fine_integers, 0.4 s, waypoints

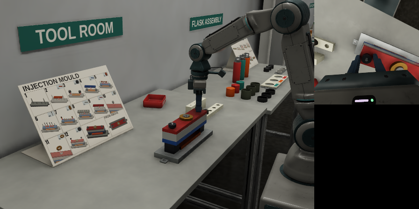R 483 -64 125, -1 0 -100, -38 93 1, 36. Base. Camera 48 1138 566, 44 -84 -32, -89 -46 0
48325,-6407,12478,6066,-30763,-73,3643,0,0,0

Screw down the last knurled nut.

48287,-6526,12465,19220,-24855,-149,3585,17,2,1
